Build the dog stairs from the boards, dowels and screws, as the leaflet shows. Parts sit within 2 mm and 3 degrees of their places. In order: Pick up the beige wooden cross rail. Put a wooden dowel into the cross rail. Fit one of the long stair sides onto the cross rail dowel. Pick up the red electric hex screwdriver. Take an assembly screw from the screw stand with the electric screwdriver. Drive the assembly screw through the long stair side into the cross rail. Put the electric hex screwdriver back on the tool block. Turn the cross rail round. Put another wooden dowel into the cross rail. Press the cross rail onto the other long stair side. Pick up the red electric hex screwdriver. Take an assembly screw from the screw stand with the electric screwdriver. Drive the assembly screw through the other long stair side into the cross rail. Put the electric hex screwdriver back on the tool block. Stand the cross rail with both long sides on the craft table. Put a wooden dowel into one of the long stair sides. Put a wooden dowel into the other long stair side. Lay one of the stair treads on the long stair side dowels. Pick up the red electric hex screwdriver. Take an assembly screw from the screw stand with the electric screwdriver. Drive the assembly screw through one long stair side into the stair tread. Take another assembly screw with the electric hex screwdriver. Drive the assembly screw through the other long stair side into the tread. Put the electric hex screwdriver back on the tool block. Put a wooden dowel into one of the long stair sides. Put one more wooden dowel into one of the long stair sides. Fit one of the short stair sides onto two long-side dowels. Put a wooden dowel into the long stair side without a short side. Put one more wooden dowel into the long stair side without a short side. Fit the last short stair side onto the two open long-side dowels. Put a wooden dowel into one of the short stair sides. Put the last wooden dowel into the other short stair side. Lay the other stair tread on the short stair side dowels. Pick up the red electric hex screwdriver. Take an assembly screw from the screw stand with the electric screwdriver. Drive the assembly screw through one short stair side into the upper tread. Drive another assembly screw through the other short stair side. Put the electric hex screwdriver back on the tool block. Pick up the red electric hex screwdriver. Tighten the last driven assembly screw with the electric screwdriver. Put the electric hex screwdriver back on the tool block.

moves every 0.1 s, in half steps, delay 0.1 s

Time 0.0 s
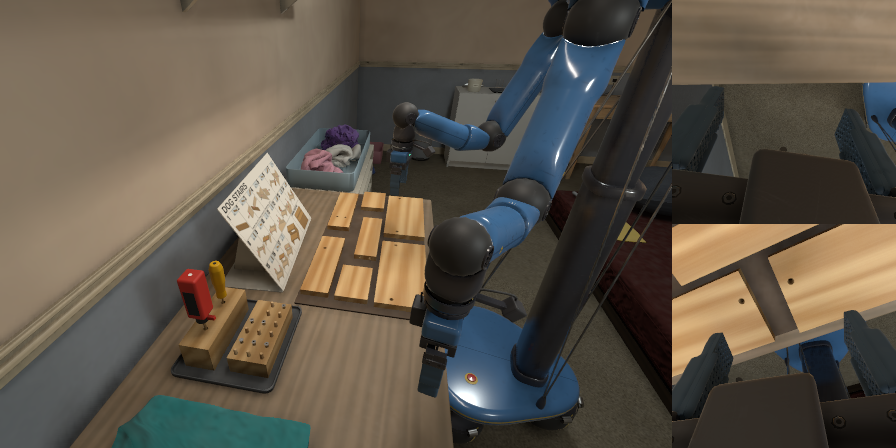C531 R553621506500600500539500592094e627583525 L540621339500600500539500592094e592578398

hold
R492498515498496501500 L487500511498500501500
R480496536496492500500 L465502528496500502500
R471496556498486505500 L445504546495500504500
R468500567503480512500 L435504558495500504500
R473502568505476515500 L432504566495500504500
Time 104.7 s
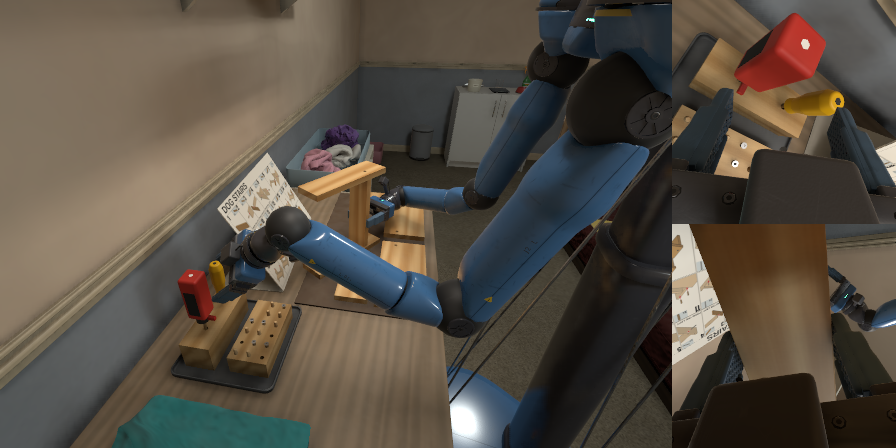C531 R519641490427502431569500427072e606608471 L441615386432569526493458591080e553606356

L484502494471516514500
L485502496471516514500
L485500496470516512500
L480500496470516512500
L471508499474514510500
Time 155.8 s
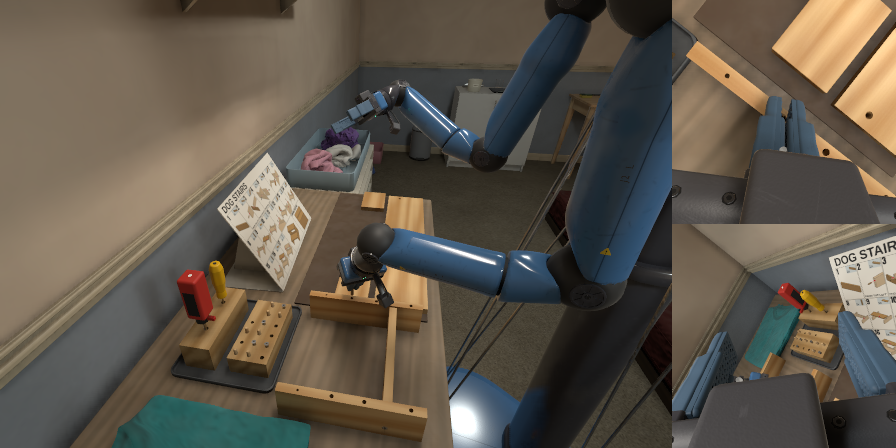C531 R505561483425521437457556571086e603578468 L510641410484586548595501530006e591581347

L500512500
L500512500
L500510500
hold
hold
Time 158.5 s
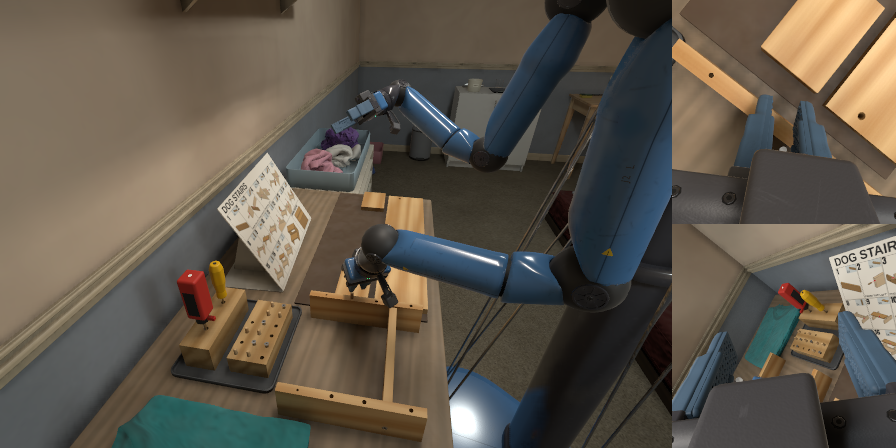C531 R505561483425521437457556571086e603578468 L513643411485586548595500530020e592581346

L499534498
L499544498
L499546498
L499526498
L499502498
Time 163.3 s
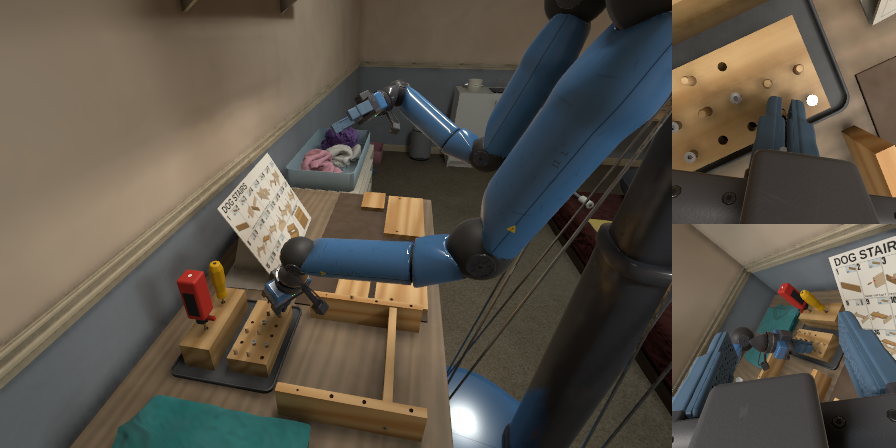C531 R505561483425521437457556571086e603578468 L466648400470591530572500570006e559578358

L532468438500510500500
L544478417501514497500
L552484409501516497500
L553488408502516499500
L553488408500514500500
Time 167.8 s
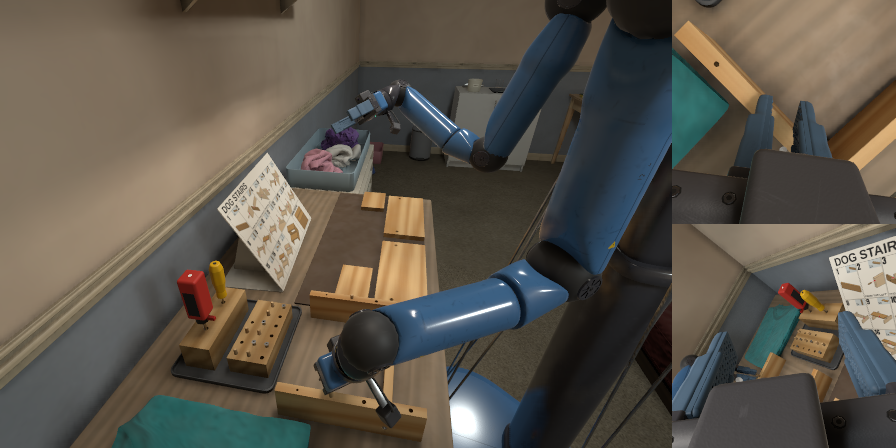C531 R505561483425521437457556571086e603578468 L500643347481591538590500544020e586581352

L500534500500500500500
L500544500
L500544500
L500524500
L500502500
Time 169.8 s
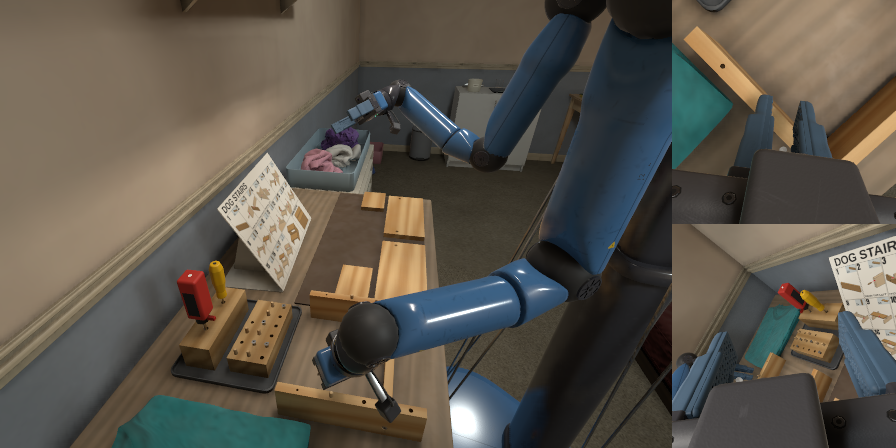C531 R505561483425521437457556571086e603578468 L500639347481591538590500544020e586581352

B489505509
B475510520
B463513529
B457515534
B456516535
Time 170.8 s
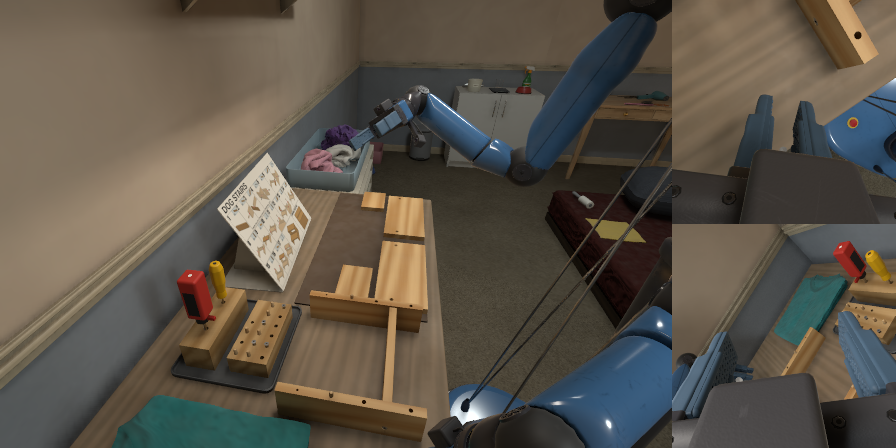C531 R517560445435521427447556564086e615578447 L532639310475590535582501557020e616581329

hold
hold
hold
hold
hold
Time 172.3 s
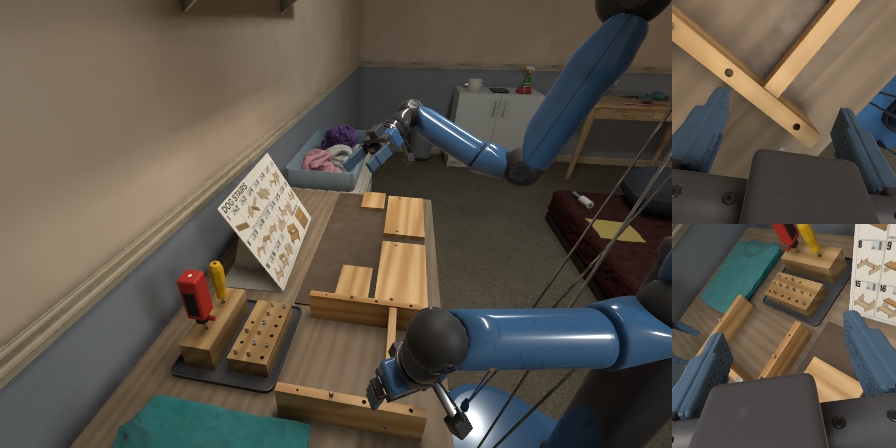C531 R515585457434546441448529580094e616578447 L527642343494595530595496531093e611581328

R516572534537494493500 L505504602491524495500
R521572534537492493500 L505500604490524498500
R524570535534490493500 L505496604490524498500
R525568534533490491500 L505494604491524500500
R528566535533488491500 L509494602492522502500
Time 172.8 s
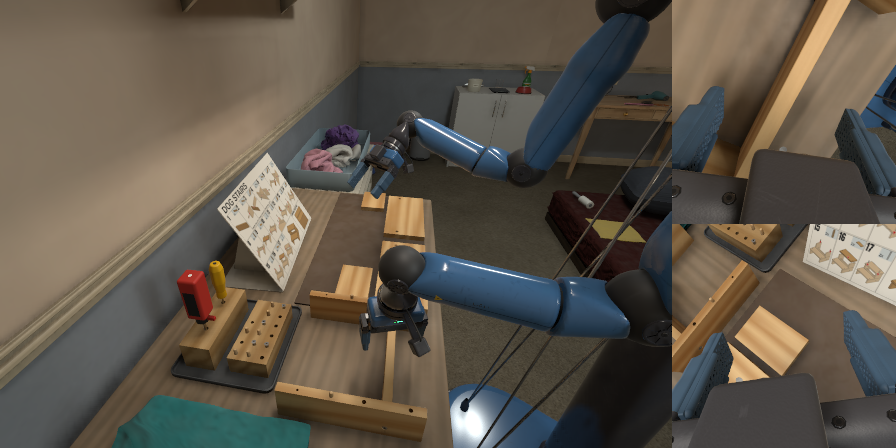C531 R520605467442568455443505582094e617579446 L528642372503598521600495508094e603581331

R530566534532486489500 L512494603493520503500
R533562533530484488500 L518494602491520504500
R537560531530482488500 L525498599491518504500
R542556531529482486500 L533508593489518505500
R542554531526480485500 L541522585487516506500
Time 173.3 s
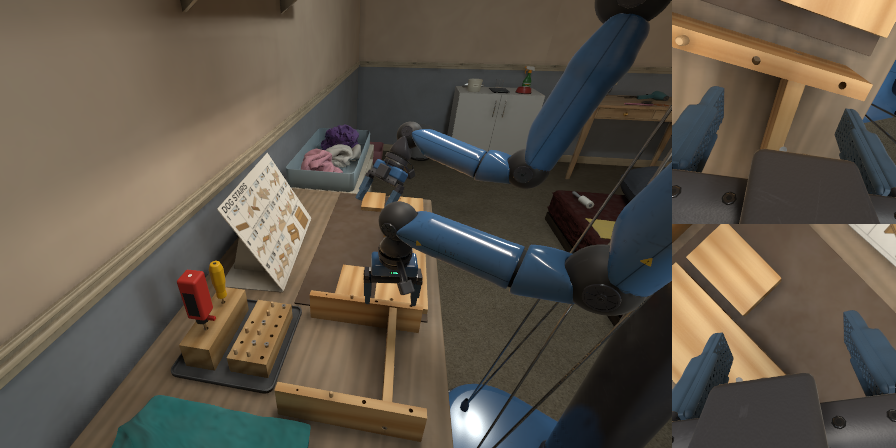C531 R530624477457585471429488569094e619579446 L534642402502600509599499488094e594578345

R543552530526480485500 L542542560487514504500
R545548529524478484500 L538560533487510502500
R547546529524478484500 L526564512494506501500
R545542529523478482500 L511554504498502501500
R548540526520476482500 L504532500
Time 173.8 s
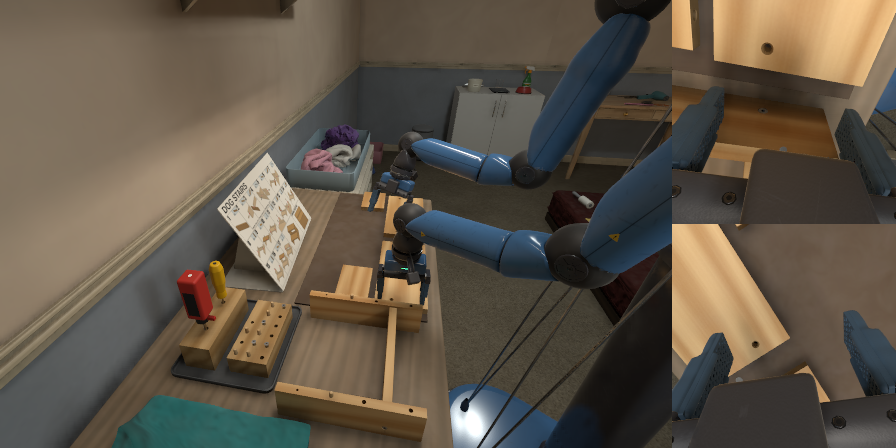C531 R542638485475596484414486550094e620579445 L542657411500600500598500480094e592575353

R549538528520474482500
R551536527518474482500
R550534525517476481500
R546538522516478481500
R540544519512480483500
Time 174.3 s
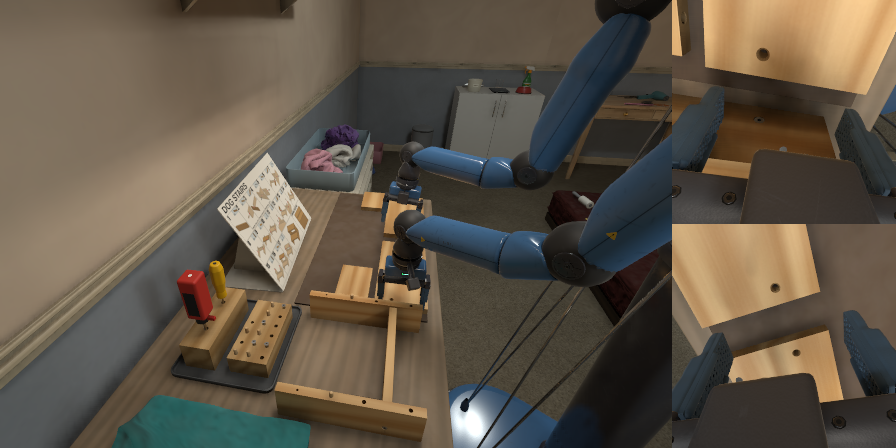C531 R554647492493600496404494528094e620580445 L543658411500600500598500480094e592575353

R526550512508486489500
R512548506
R505530502501498497500
hold
hold
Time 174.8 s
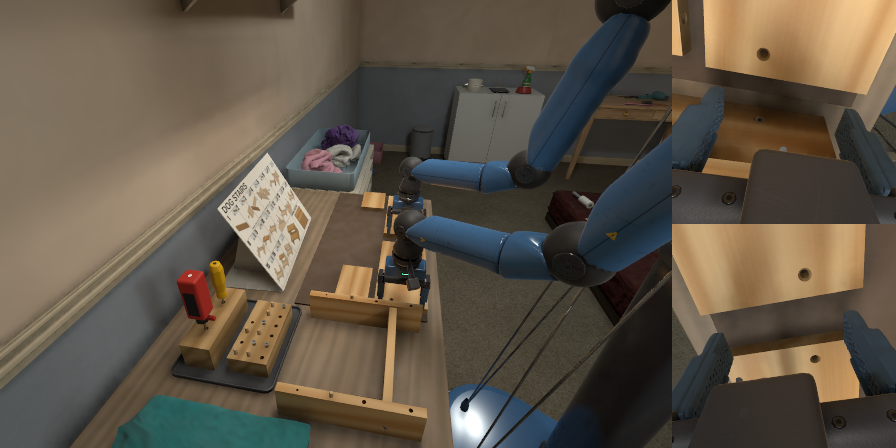C531 R559658494501600500402501519094e619579446 L543658411500600500598500480094e592575353

R499498498
R499500498
hold
L501498502
L503498501
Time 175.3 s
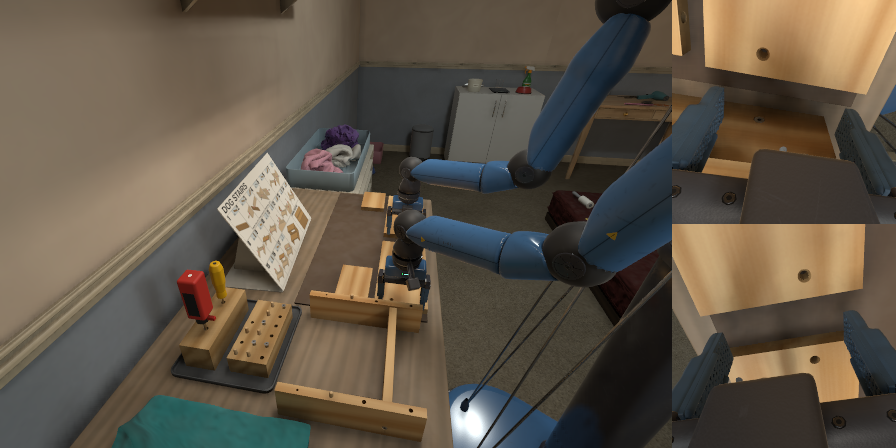C531 R559658494500600500402500519094e619579446 L543658411500600500598500480094e592575353

L503498501
hold
hold
R502518499 L500518500
R503536501501500502500 L500534500
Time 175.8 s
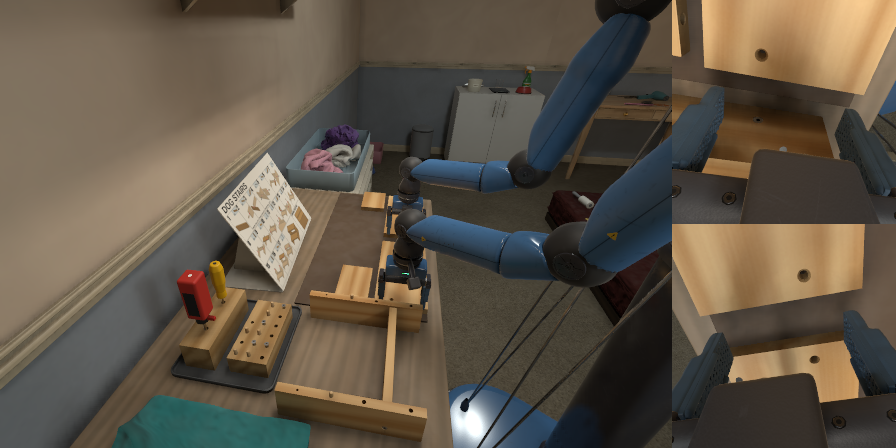C531 R559659494500600500402500520094e619579446 L543659411500600500598500480094e592575353

R503540501 L500536500
R502532499 L500532500
R499522494 L501526502
R497512490 L500518504
R498504486 L502508508
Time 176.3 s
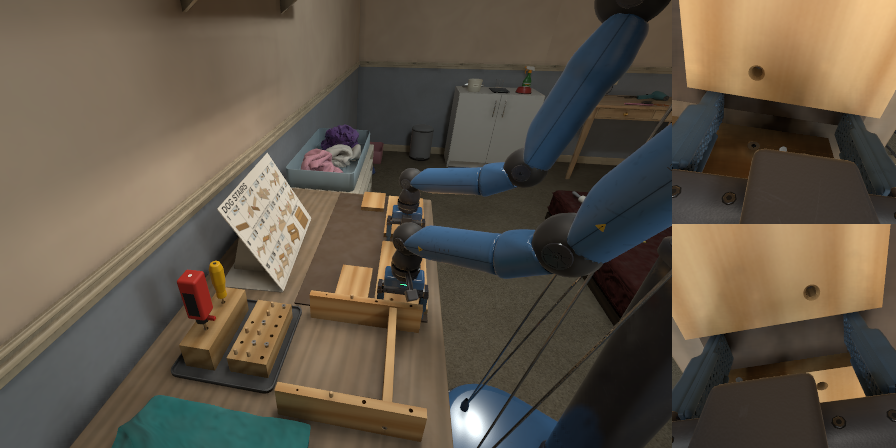C531 R559667493500600500402500520094e618579447 L543667412500600500598500480094e589573357

R498500486 L503502512
R499500489 L503500512500500500500
hold
hold
R501482488 L503480512
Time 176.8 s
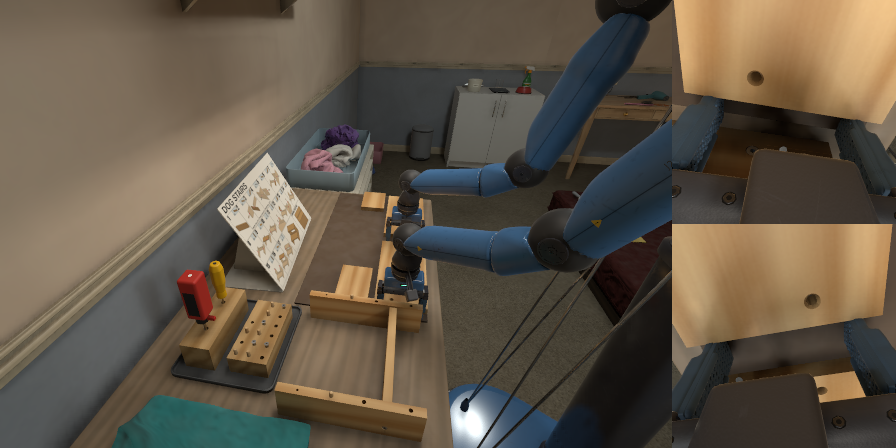C531 R559667493500600502402500520094e618579446 L543668412500600498598500481094e588572358

R501464488 L503462512
R499452489 L502448513
R501448488 L502442513
R499434489 L500428513
R498422487 L499416512
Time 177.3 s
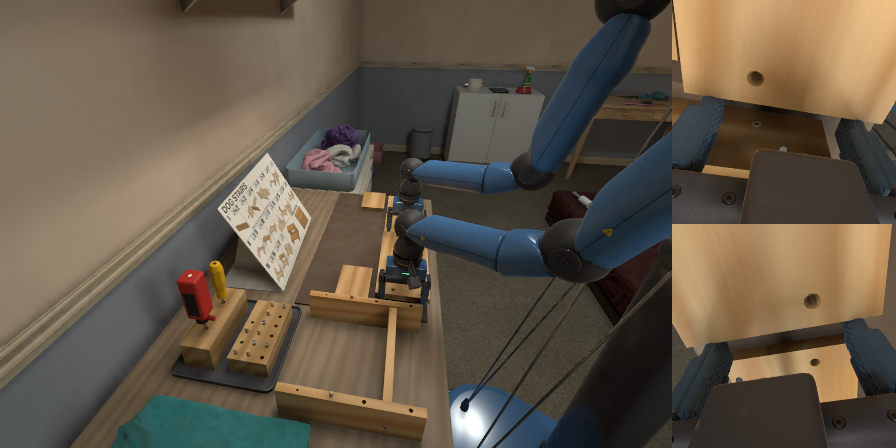C531 R559654493500600502402499520094e621580443 L543655412500600498598500481094e592575353

R493418481 L494410505
R486422471 L487416495
R472440451 L475434476
R457460434 L460454459
R449480422 L453474447
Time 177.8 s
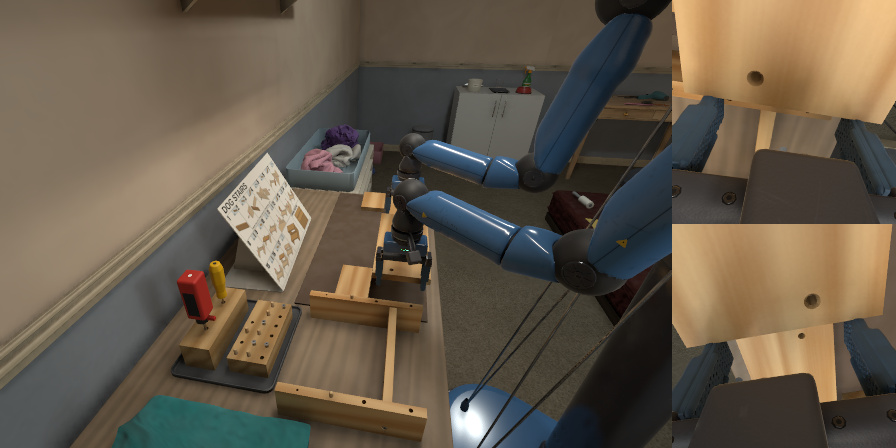C531 R555637487500600502402499520094e622580442 L539638406500600498598500481094e593577350

R446492419 L449488445
R446498419 L449494445
R446498419 L449494445
R446498419 L451494444
R444498420 L451494444
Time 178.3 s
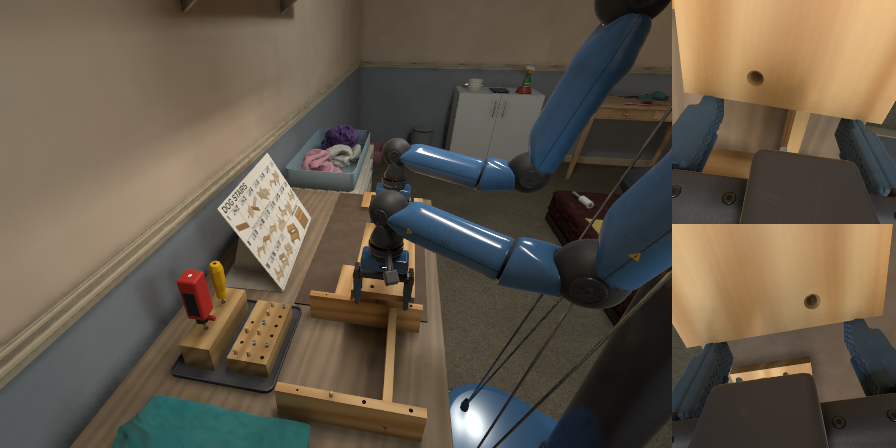C531 R541635468501600502402500520094e617579440 L525636388500600498598499480094e591577344

R443498419 L450494442
R443496419 L448496443
R443496419 L448496443
R443496419 L450494442
R443496419 L450494442
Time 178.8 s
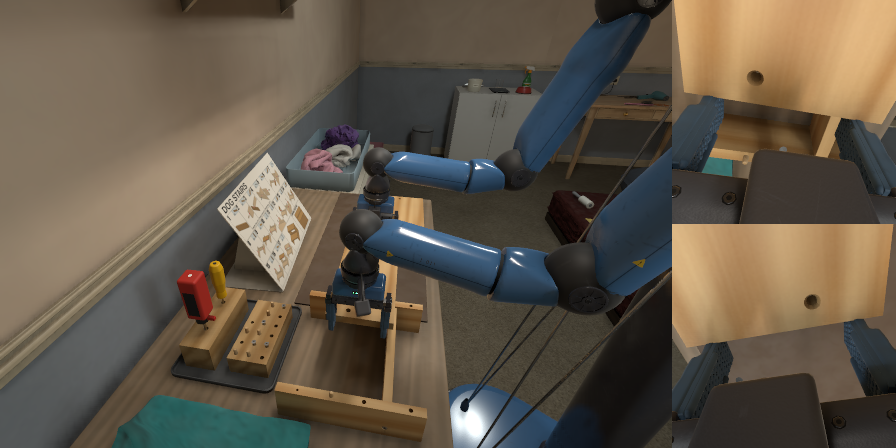C531 R526636450501600502402500520094e606577438 L510636369500600499598500480094e585576340

R444496420 L451496444
R444494420 L451496444
R443494419 L452496441
R443494419 L452496441502498499500
R444494420 L453496443
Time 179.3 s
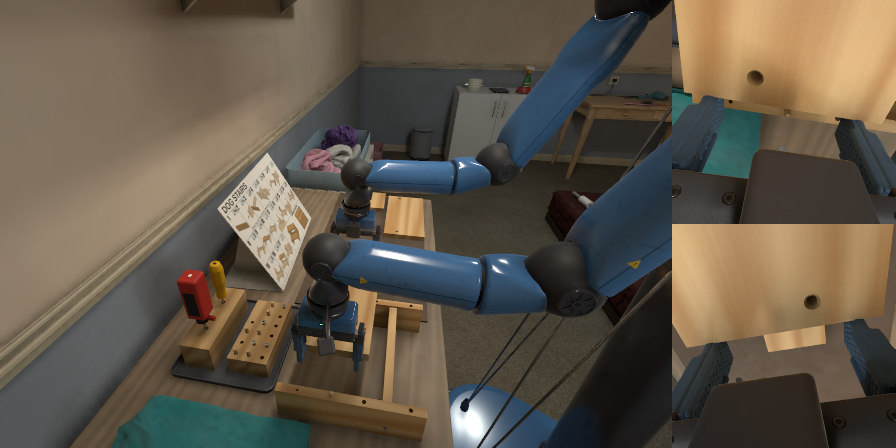C531 R511636429501600502402500520094e590570431 L495636349500600498598500481094e573572335

R449494427 L456496450
R459494438 L464496462
R474494459 L481496483
R489494477 L496496502
R498494487495498503500
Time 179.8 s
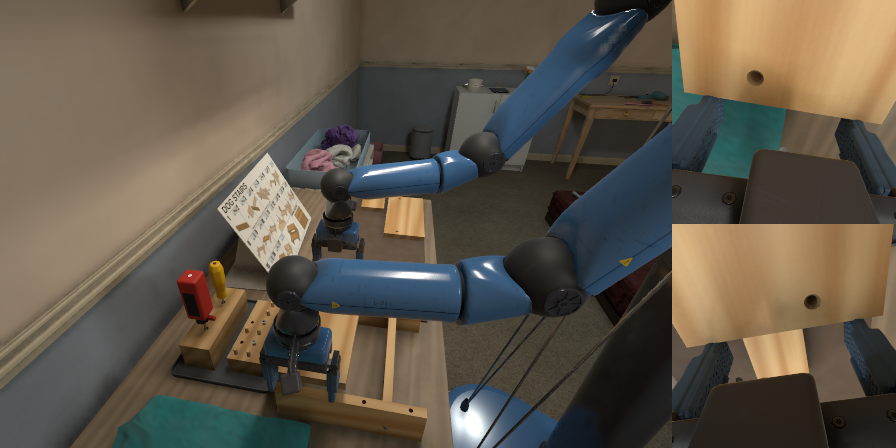C531 R502636418501600502402500520094e580563427 L486636338500600498598500481094e566568332

L506496513
hold
hold
hold
R496512487 L503516510
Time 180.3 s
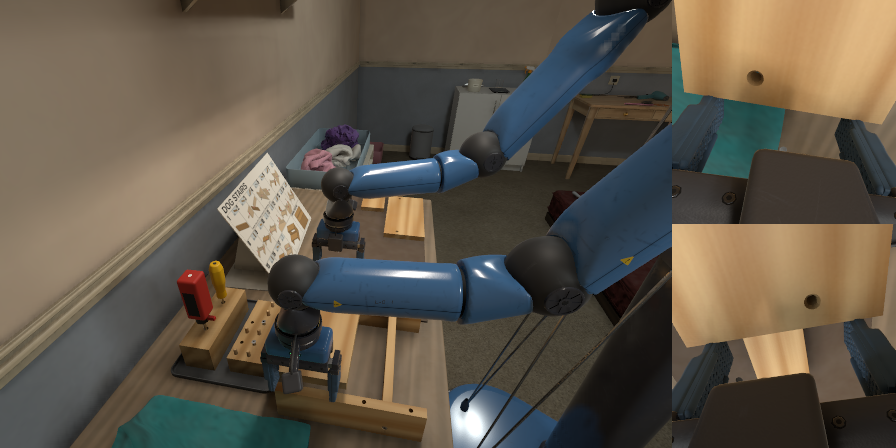C531 R502636419501600501402500520094e581563427 L487635338500600498598500481094e566568332

R495526485 L504532509
R498530486 L504534509
R496526487 L503530510504500500500
R496522487 L503524510
R497518488 L503520512
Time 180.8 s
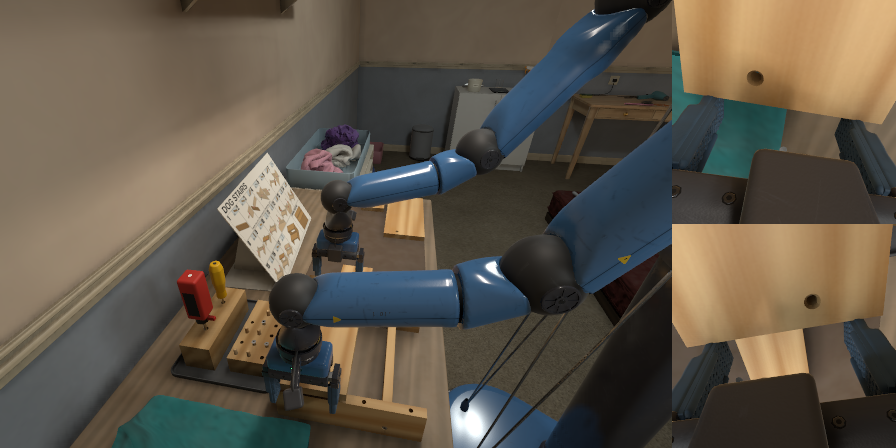C531 R502644418501600501402500519094e578561426 L487644338500600499598500481094e564567332

R497512488 L503514512
R497508488 L503510512
R497506488 L503510512
R497506488 L503510512
hold
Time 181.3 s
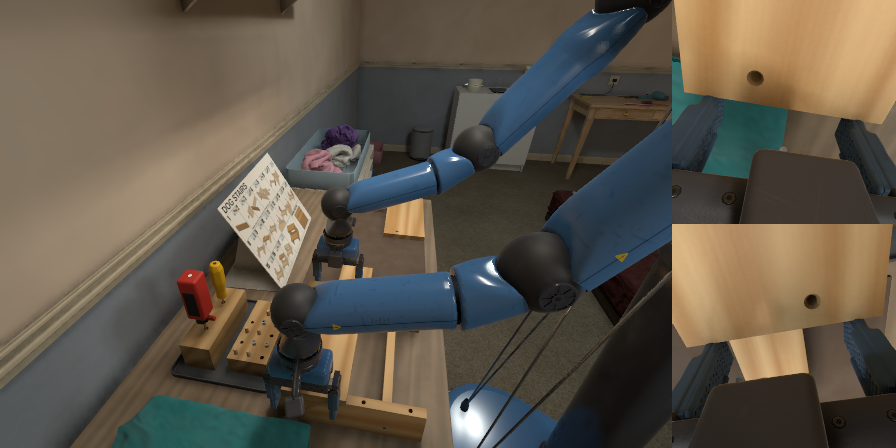C531 R502647418500600501402500519094e576560426 L487647338500600499598500481094e563566332

R497504488
hold
hold
R501498502 L502496499
R504492513498500501500 L499488489
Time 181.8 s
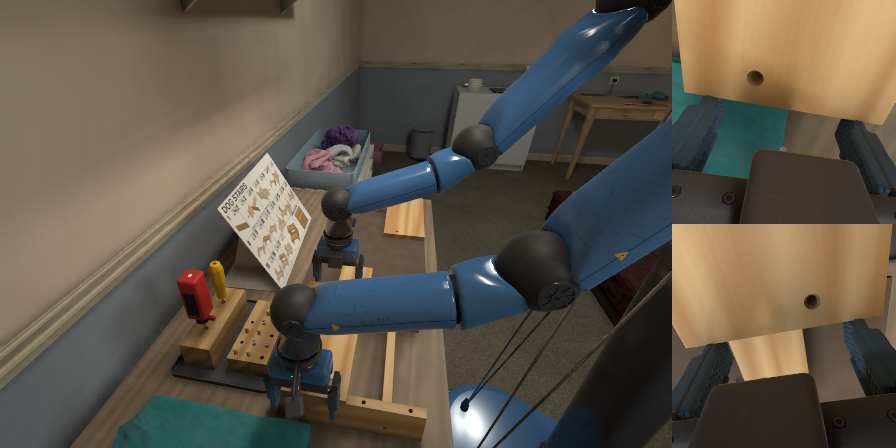C531 R502647418500600500402500519094e576560427 L487647338500600499598500481094e563566332

R506472513 L500470496
R504456494 L507458514
R500468467 L515472537
R497490448 L517494549
R497506457 L513510536
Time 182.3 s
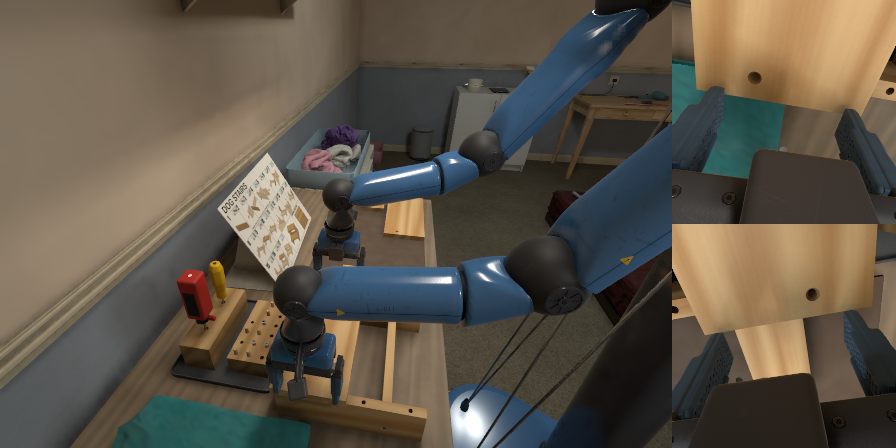C531 R503641413500600500402500519094e579562425 L489641343500600500598500481094e567569334

R497516475 L504516518
R497520490 L501520506
R500520496 L501520502
R502522499 L500524500
R502526499 L500526500
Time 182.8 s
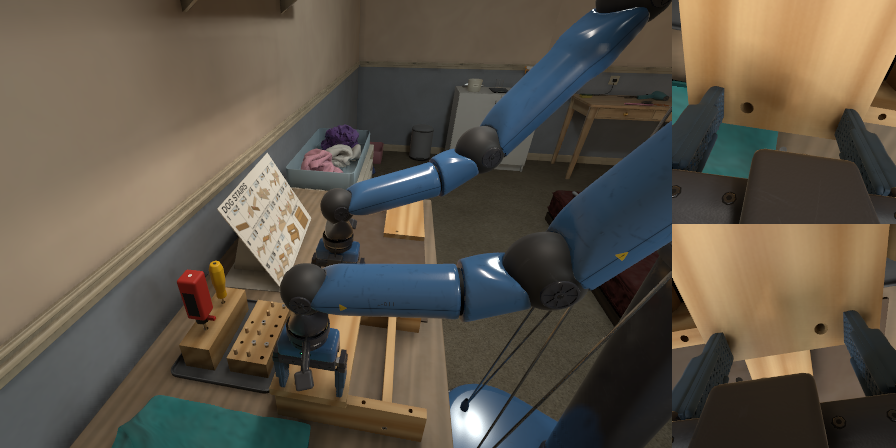C531 R502644410500600500402500519094e576559423 L490644346500600500598500481094e566568334

R500512500 L499512498
R501496502 L499494498
R502470504 L500470496
R502448504 L500448496
R506460504 L505460497
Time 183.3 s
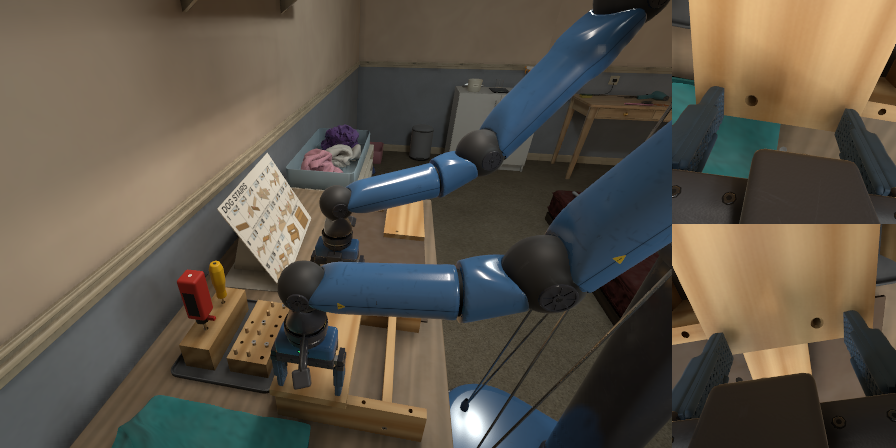C531 R502641410500600500402500519094e578561423 L489641345500600500598500481094e567569334

R505484502 L504484500
hold
hold
hold
hold
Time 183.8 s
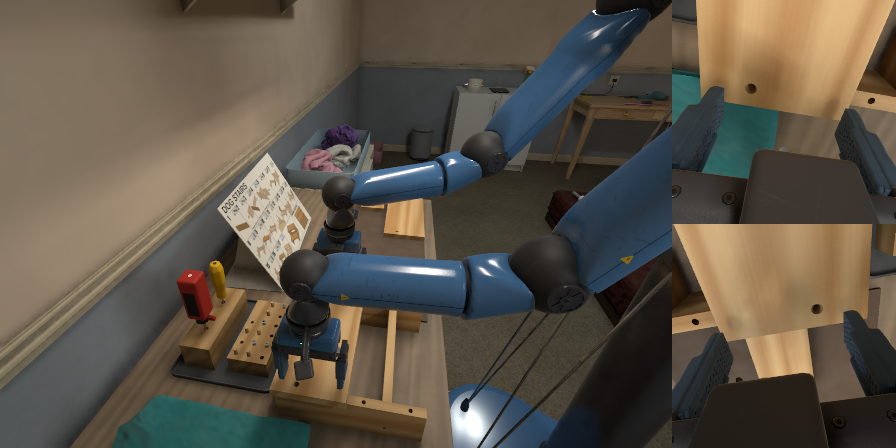C531 R502637411500600500402500519094e580562424 L489638345500600500598500481094e568569334

R500500500 L499498498
hold
hold
R500500500 L500500500
hold
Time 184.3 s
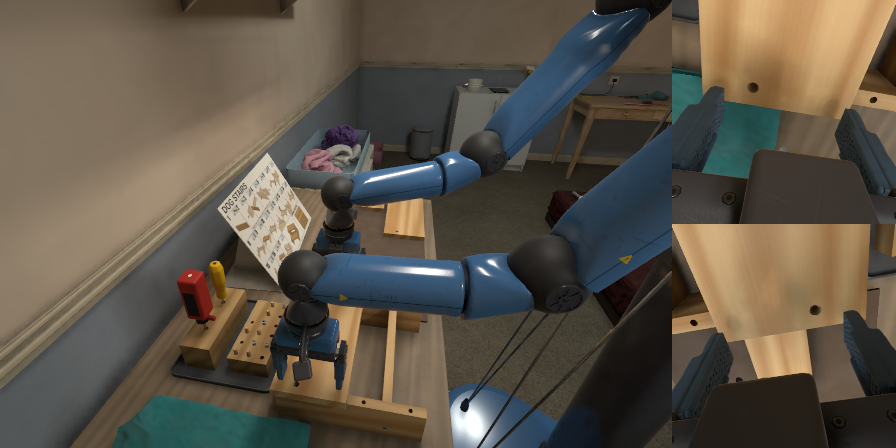C531 R502637411500600500402500519094e579562424 L489637345500600500598500481094e568569334

hold
B501500500
B505497500
B510493500
B516490501
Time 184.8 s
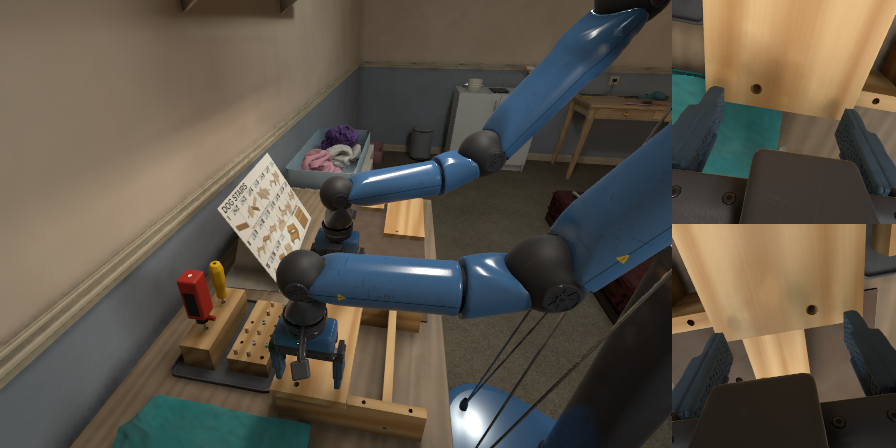C531 R501637411500600500402500519094e578562424 L488637346500600500598500481094e567569335

B521488501
B525485500
B527483500
B529482501
B530481501
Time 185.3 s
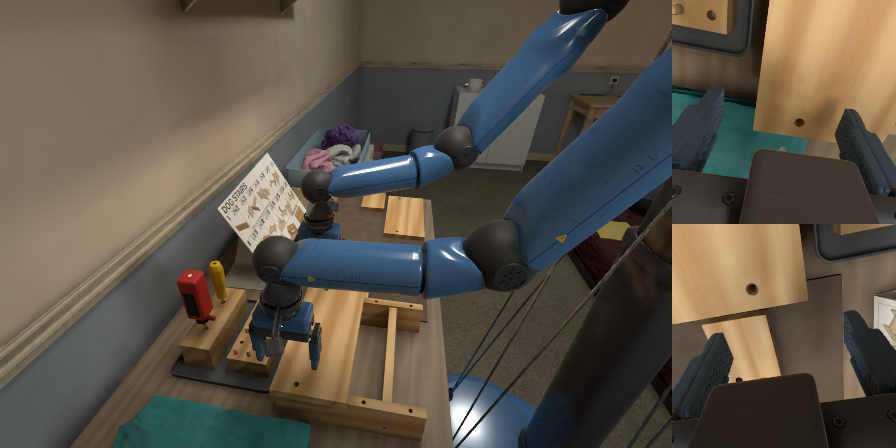C531 R488638423500600500402500519094e565562436 L475638357500600500598500481094e554569346

B530481500
B529482500
B526484501
L500500500 B523486501
B519489500
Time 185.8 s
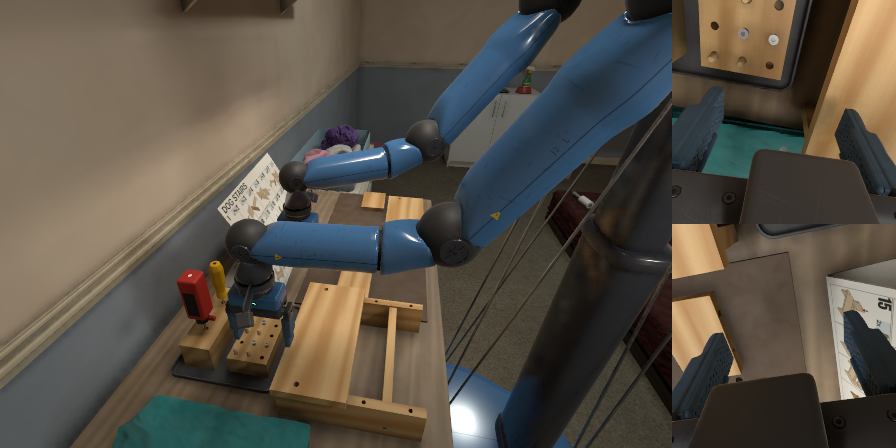C531 R476638434500600500402500519094e555562446 L464638368500600500598500481094e543569357

B514492500
B508495500
hold
hold
hold
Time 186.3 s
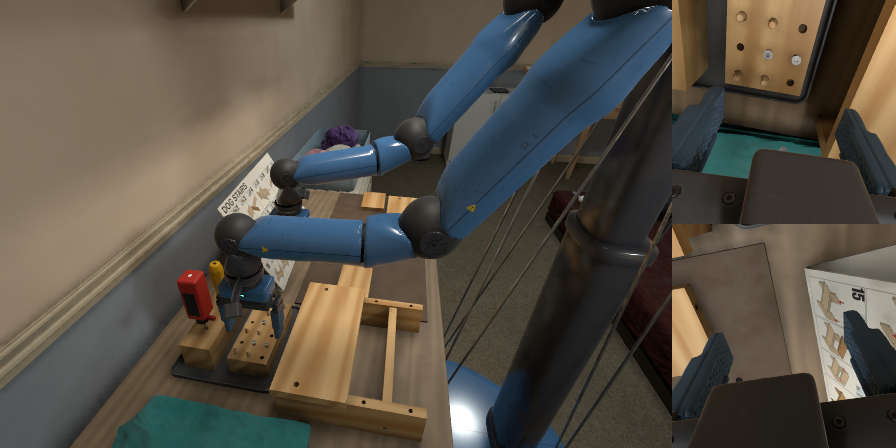C531 R472638438500600500402500519094e549562452 L459638372500600500598500481094e538569362

hold
hold
hold
hold
hold
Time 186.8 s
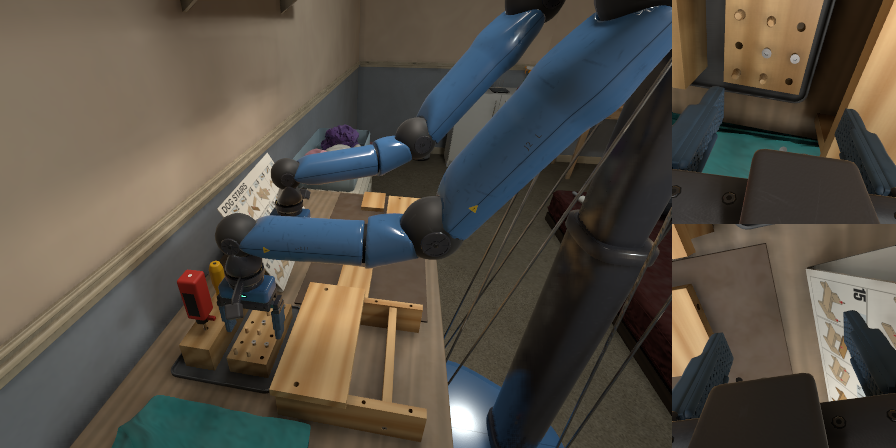C531 R472638438500600500402500519094e549562452 L459638372500600500598500481094e538569362

hold
L491482500494508505486
L479462499486516509500
L472434498484516503500
L470412497482514495500
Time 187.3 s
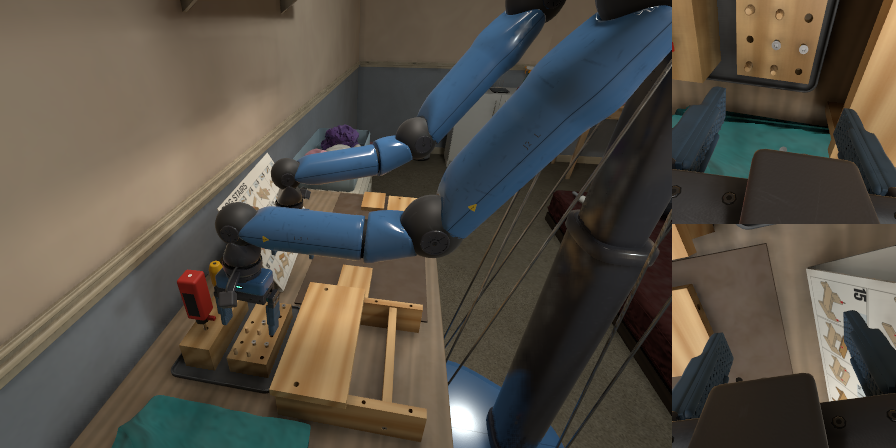C531 R472638438500600500402500519094e549562452 L456632372496600494597502474084e538569363

L472400498483512493500
L475400503488512493500
L464410517490516494500
L448424531492520497500
L442450537495520498500
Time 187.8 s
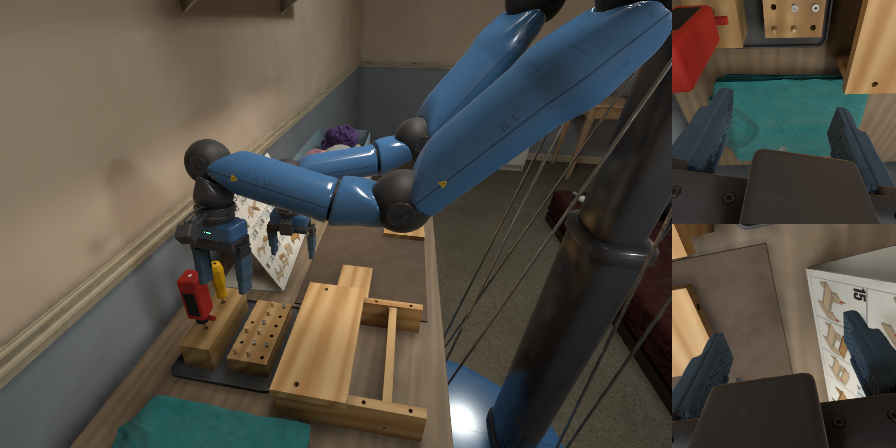C531 R472638438500600500402500519094e549562452 L445605375499598481591493459080e523557369

L448474536497516499500
L470488521500510500500
hold
hold
hold
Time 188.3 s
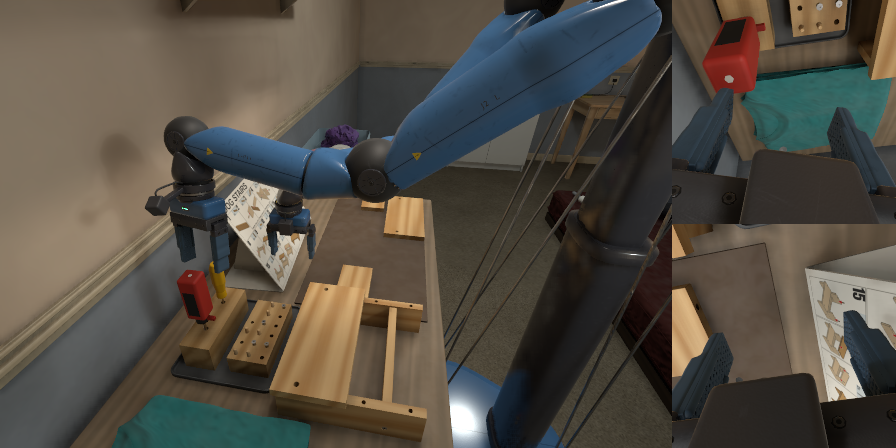C531 R472638438500600500402500519094e549562452 L438601380498598480587492452080e516550372

hold
hold
L501500502
hold
hold
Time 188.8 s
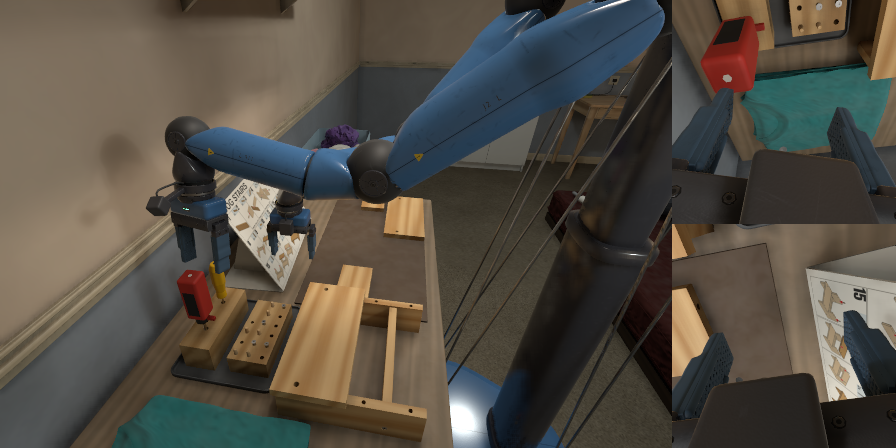C531 R472638438500600500402500519094e549562452 L438601380498598480587492452080e517550372

hold
L495494503502494508500
L485488505505488515500
L481482507509484523500
L479478508510482526500
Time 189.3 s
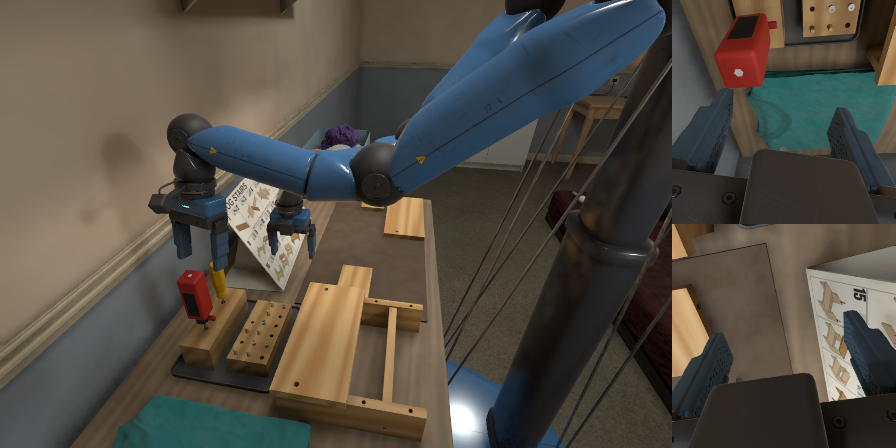C531 R472638438500600500402500519094e549562452 L436599381489598483591503459080e519552372

L479478508511480528500
L481478507513478527500
L484478508515478526500
L486478507517478525500
L487478504517478525500
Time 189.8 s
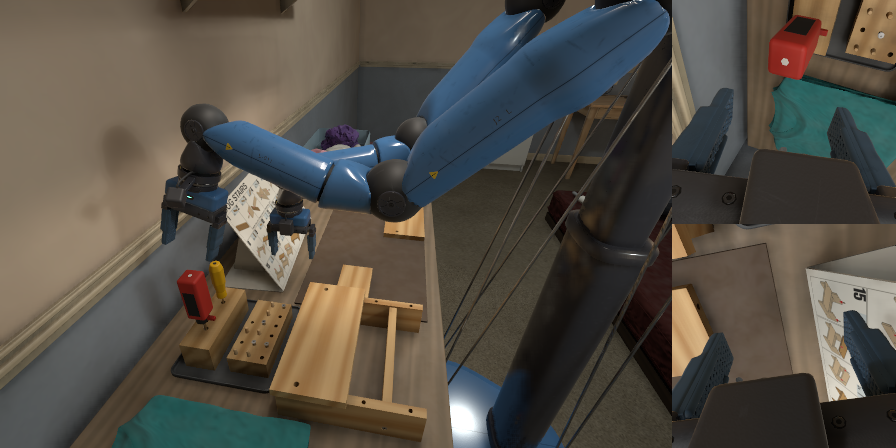C531 R472638438500600500402500519094e549562452 L430593383467594492593531480080e525558370

L488480503516478524500
L491480504518478523500
L494482505519478522500
L495482504521478521500
L495482503522478518500
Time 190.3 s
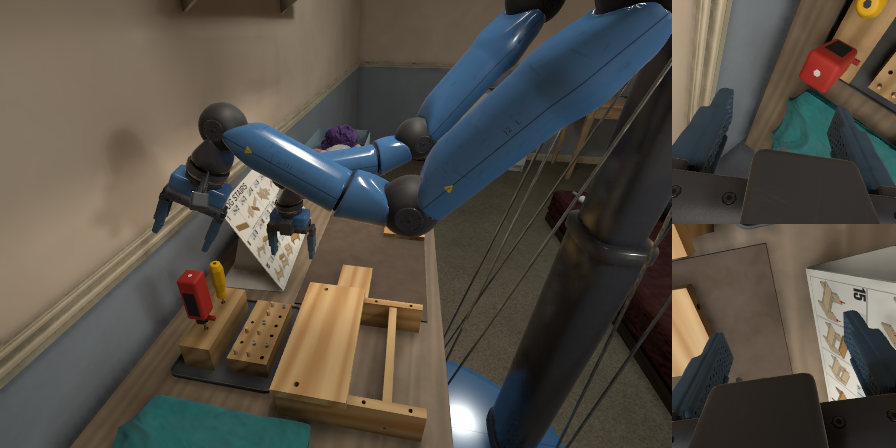C531 R472638438500600500402500519094e549562452 L428587384449586498586551507080e531564368

L496486502522478518500
L497488504524478517500
L499490503523478516500
L499490503525478515500
L501494502527478514500
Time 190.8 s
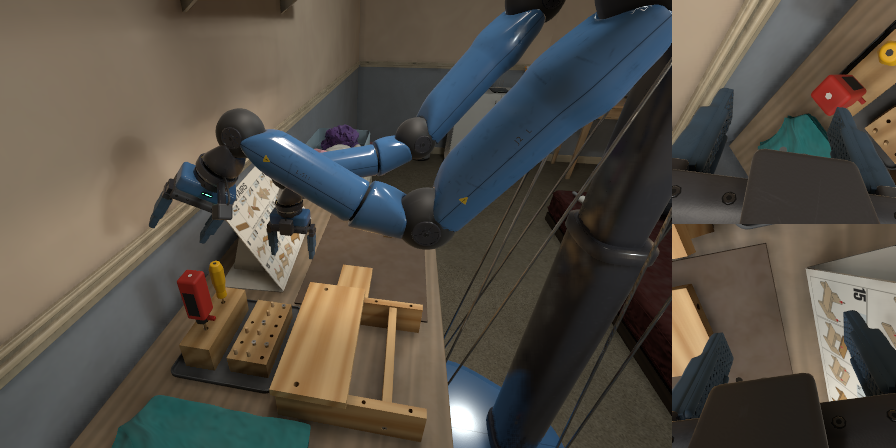C531 R472638438500600500402500519094e549562452 L427584385437578504574558534080e536568366

L503498501527478514500
L504502503528480511500
L504504503528480511500
L503508501528478509500
L503514501529480506500
